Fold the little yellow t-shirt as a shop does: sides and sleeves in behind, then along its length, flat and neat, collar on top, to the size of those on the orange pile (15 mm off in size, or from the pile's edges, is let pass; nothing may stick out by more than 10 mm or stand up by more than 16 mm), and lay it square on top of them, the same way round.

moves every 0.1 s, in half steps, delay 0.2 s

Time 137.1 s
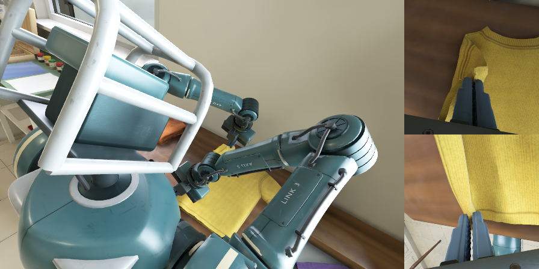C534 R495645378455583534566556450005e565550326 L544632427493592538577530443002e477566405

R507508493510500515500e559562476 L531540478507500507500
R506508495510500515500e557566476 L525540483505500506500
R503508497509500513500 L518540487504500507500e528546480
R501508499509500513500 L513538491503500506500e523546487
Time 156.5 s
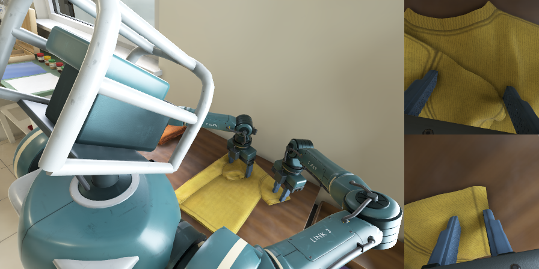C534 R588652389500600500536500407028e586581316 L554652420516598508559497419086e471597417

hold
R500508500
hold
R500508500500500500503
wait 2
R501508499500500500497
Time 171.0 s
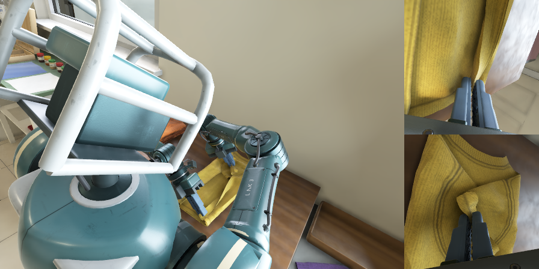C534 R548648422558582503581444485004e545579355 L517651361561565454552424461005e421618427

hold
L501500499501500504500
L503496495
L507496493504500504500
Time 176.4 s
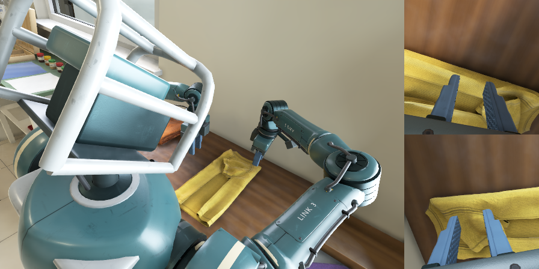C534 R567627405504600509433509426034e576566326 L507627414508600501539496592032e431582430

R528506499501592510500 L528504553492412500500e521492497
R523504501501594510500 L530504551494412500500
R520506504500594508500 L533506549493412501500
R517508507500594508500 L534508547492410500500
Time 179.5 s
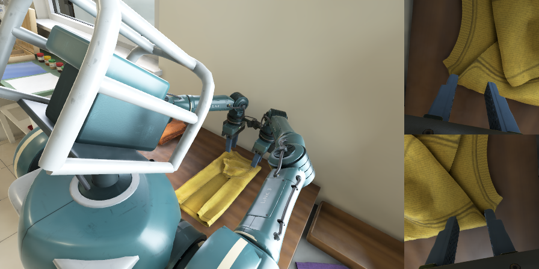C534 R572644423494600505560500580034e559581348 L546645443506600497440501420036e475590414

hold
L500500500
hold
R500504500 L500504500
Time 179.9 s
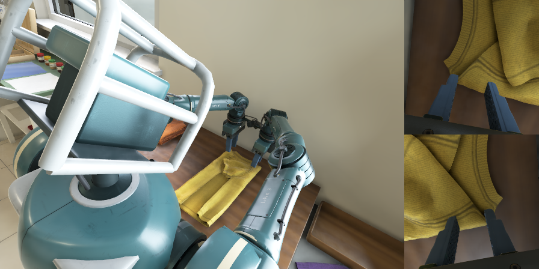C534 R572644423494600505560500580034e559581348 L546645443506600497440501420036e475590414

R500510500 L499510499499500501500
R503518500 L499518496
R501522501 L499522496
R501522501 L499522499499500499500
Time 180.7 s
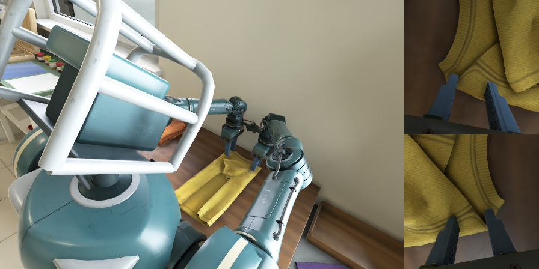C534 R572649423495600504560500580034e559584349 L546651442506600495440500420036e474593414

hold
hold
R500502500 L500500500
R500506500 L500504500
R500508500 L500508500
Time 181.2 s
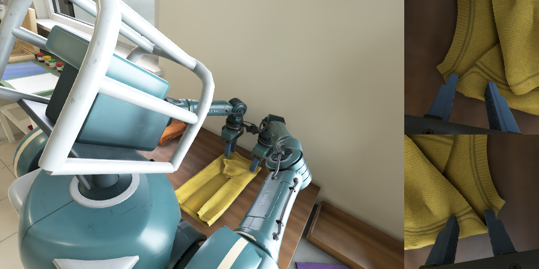C534 R572650423495600504560500580034e559584349 L546651442506600495440500420036e474593414

R499508501 L500510500
R499508501 L500508500
R500508500 L500508500
R500508500 L500508500
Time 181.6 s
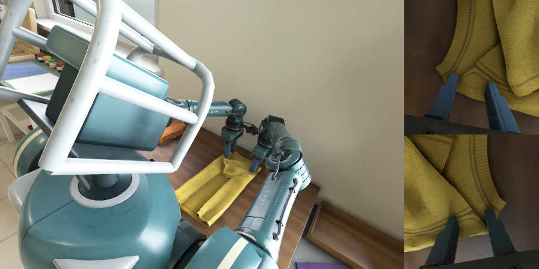C534 R572651423495600504560500580034e559585349 L546652442506600496440500420036e474593414

L500508500
L500508500499500501500
R500510500
hold
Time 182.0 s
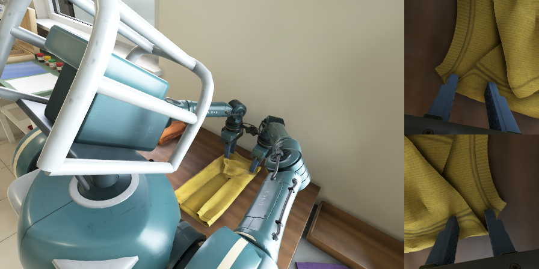C534 R572651423495600504560500580034e559585349 L546653442506600496440500420036e475594414

L500510500
hold
hold
R499508501
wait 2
R500508500500500500495 L499508499500500500493
hold
R499508499500500500494 L497510497499500501490
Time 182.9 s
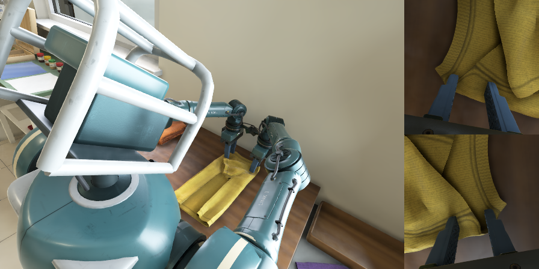C534 R572651423495600504560500580034e559585349 L546653442506600495440500420036e474594414

R497510497 L496510496499500501495
R497508497500500500495 L495508494499500501497
R496508496 L495508494
R497510497500500500495 L496510496499500501490
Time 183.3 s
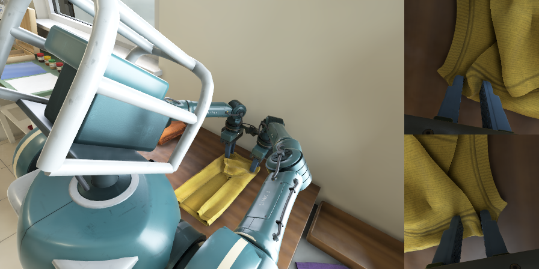C534 R572651423495600504560500580020e560584348 L546653441506600496440500420024e473594415

R496510496 L497510494
R496510496500500500495 L496510496500500500497
R496510496 L495508494
R496508496500500500496 L496510496499500501496
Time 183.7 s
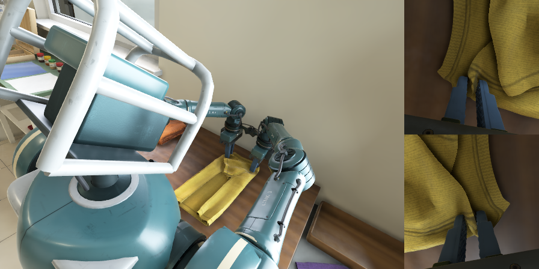C534 R571651422495600504560500580011e561583347 L545653440506600496440500420011e472593416

L497510497
R500510497500500500504 L499510499
L499508499
R499510499499500501497
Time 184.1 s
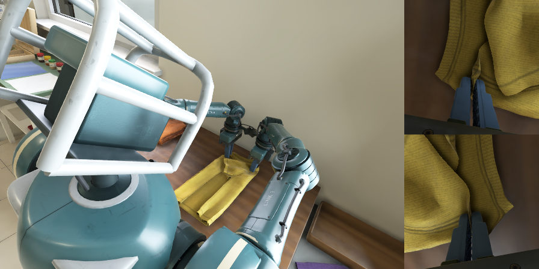C534 R570651421495600504560500580004e562582346 L544653439505600495440500420006e471593417

L499510499500500500496
R500510500500500500505
R501502501 L501502501500500500503
hold
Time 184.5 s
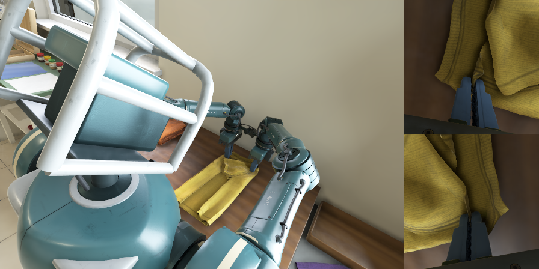C534 R570651421495600504560500580002e562582346 L544653439506600496440500420004e470593417

hold
hold
hold
R503502503501500499510
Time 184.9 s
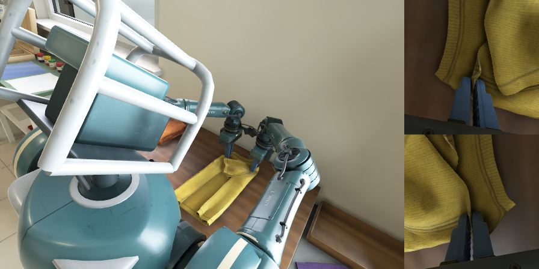C534 R570651421495600504560500580005e562582346 L544653439506600496440500420006e471593417

R505500509506500497520
R506500510
R506500510501500499517
R506502510
R506500510
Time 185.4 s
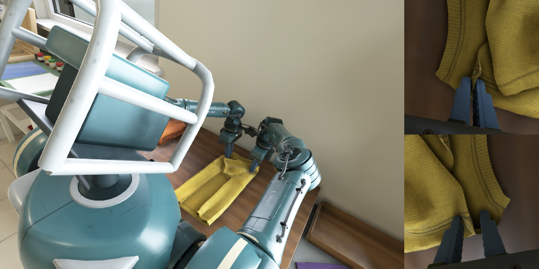C534 R572651423496600507560497580029e561582347 L544653439506600496440500420006e471593417

R507490507499500501500
R505482503497498503500
R503476497497500503500
R500474494497500503500
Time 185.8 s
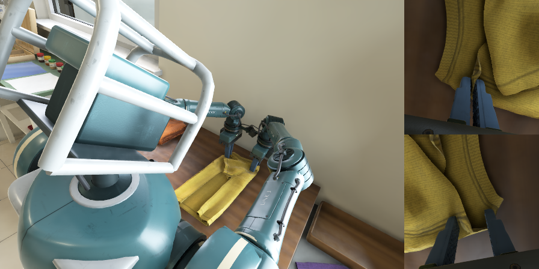C534 R573649424496600506560498580034e559584349 L544653439506600496440500420006e471593417

R498482489
R497492484
R499500487
hold
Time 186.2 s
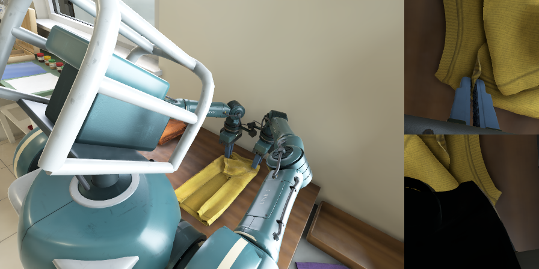C534 R573645422494600504560500580034e561581347 L544653439506600496440500420006e471593417

hold
hold
R497506500
R497512500
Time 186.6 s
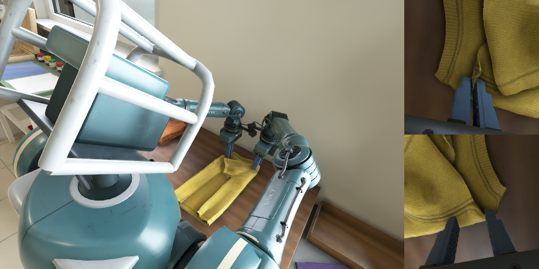C534 R573645421494600504560500580034e561580346 L544653439506600496440500420006e471593417

R499516499
R500516500
R499516501
R499514501
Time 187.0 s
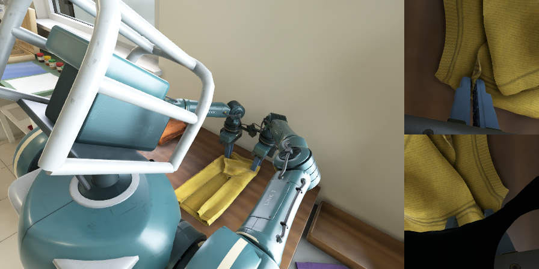C534 R572648421494600504560500580034e562581346 L544653439506600496440500420006e471593417

R500510500
R500504500
hold
hold
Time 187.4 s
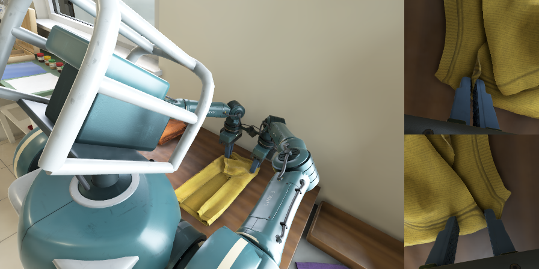C534 R572650421494600504560500580034e562582346 L544653439506600496440500420006e471593417

hold
R500502500
R500506500
R500508500
R500510500
R500508500
R499508501
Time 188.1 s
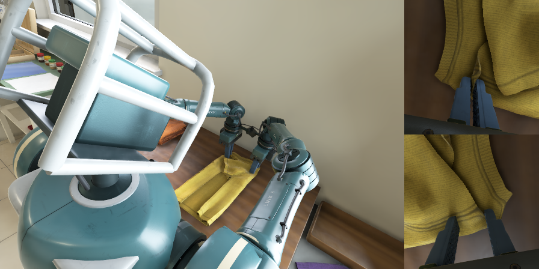C534 R572651421494600504560500580034e562583347 L544653439506600496440500420006e471593417

R499510501
hold
hold
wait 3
R500508500500500500500
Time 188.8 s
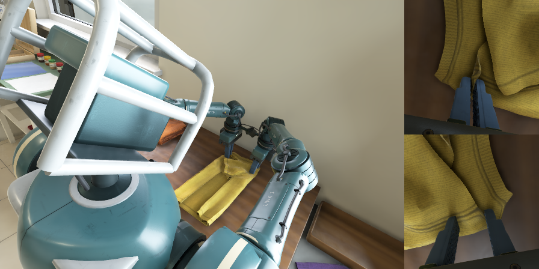C534 R572651421495600504560500580034e561583347 L544653439506600496440500420006e471593417

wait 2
R500508500499500501500
R499510501497500503500
R499510501494500505500
R500510500493500507500
R500510500493500507493
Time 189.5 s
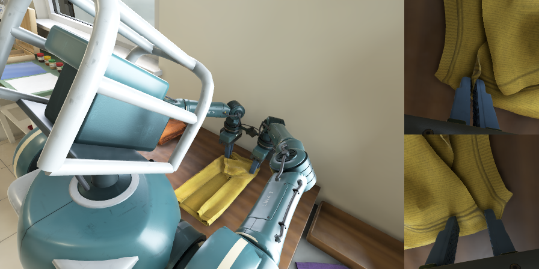C534 R572651421493600502560502580034e560585348 L544653439506600496440500420006e471593417

R499510499
R496512496497500503490
R495510494497500503500
R495510494494500503497
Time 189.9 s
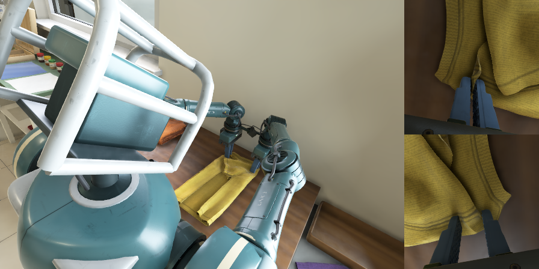C534 R572651421491600499560506580022e558587350 L544653439506600496440500420006e471593417

R495510494
R493508493496500504493
R495508491494500505500
R496508493494500505496
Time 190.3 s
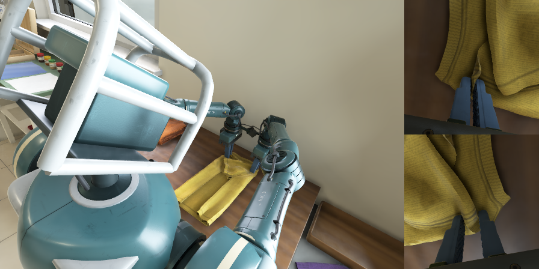C534 R571651420489599497560509580013e557588350 L544653439506600496440500420006e471593417

R495510494494500505500
R495510494494500505495
R495508494493500504495
R496508496
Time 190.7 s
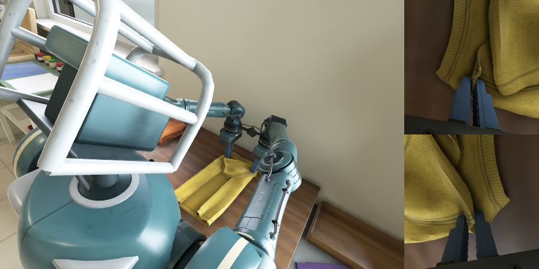C534 R570651419486599494559513579004e555590352 L544653439506600496440500420006e471593417

hold
R497510497
hold
hold
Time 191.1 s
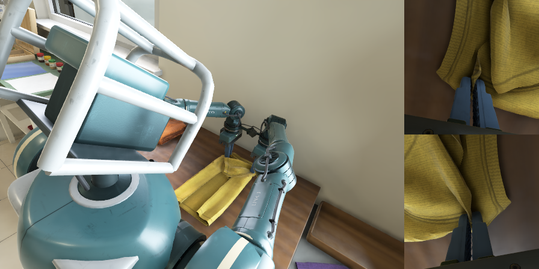C534 R570651419486599492559515579004e554591352 L544653439506600496440500420006e471593417

R495498494 L496492496
R491488487500498503500 L492480488
R488474484503498500500 L490470485
R487464482504500499503 L487464482
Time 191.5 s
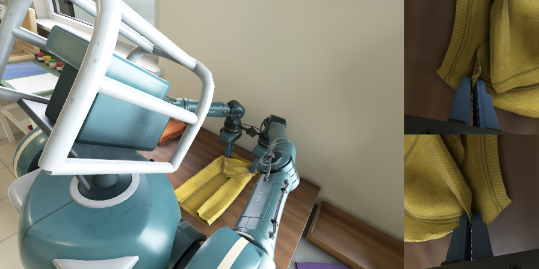C534 R569650418485599492559515579004e557588350 L544651438506600496440500420006e469592418

R484460479504500496500 L484462479
R490474485503500497497 L488474487
hold
R500502500499500501503 L500500500
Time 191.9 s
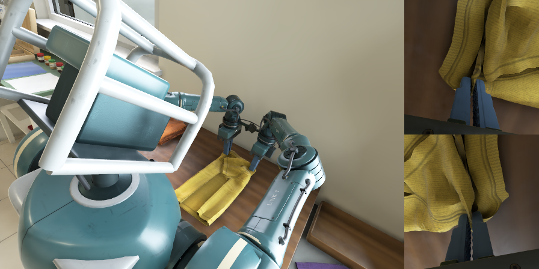C534 R566643414488599495559511580004e564577344 L541644434506600496440500420006e465588421

hold
R500500500500500500497
R500500500
R500500500500500500504
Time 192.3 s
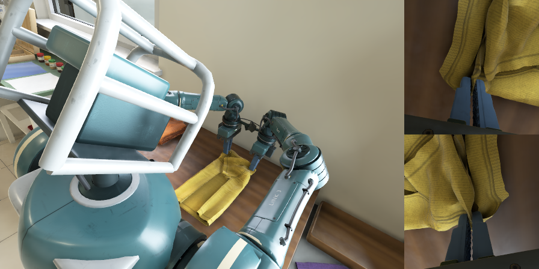C534 R566643414487599494559512580003e564577344 L541644434506600495440500420006e465588421

L500500500
R500500500500500500497
hold
R500500500500500500505
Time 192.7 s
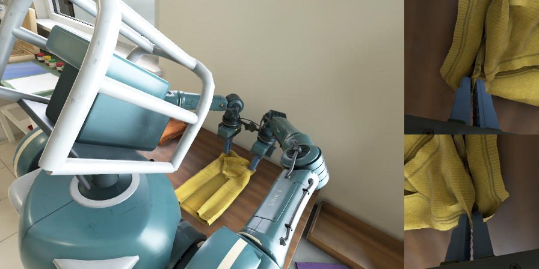C534 R566643414487599495559512580004e564577344 L541644434506600495440500420006e465588421

R500500500500500500504
hold
R500500500500500500497
hold
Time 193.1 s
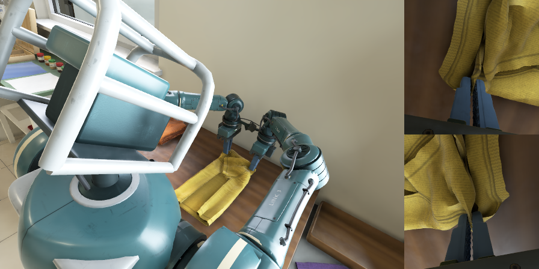C534 R566643414487599495559512580005e564577344 L541644434506600495440500420006e465588421

R500500500500500500504
hold
hold
R500500500500500500497
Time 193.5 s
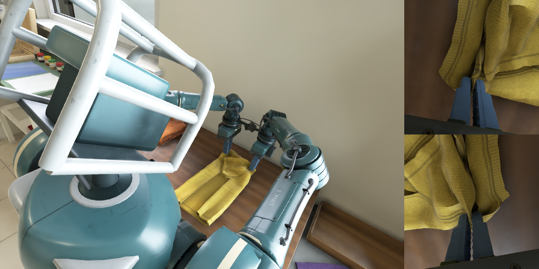C534 R566643414487599495559512580005e564577344 L541644434506600496440500420006e465588421

hold
R500500500500500500505
R500500500500500500504
R500500500500500500497
hold
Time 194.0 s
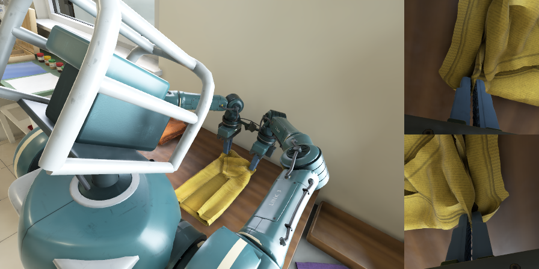C534 R566643414487599495559512580007e564577344 L541644434506600496440500420006e465588421

R500500500500500500503
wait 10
R496492496504500496497 L495490494
R492482488510502491500 L492482488
R488472481510502494500 L487472482
